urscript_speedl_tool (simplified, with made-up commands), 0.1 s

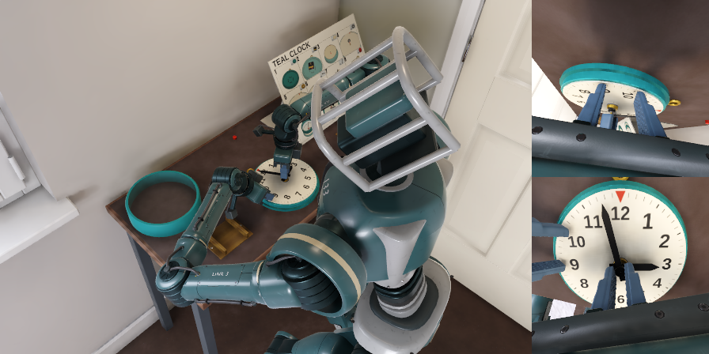R 47 1038 977, 0 100 0, 23 0 97, 14. L -16 1056 913, 44 78 45, -73 1 69, 40. Base. Camera 1093, -1 74 68, 100 1 0

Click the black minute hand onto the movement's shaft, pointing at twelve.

right: speedl(in_tool([0.005, 0.001, 0.002, 0.03, -0.04, 0.34]), a=5)
right: rq_move(241)
left: speedl(in_tool([0.000, 0.000, 0.000, 0.00, 0.00, 0.00]), a=5)
left: rq_move(161)
set_base([0.000, 0.000, 0.00])
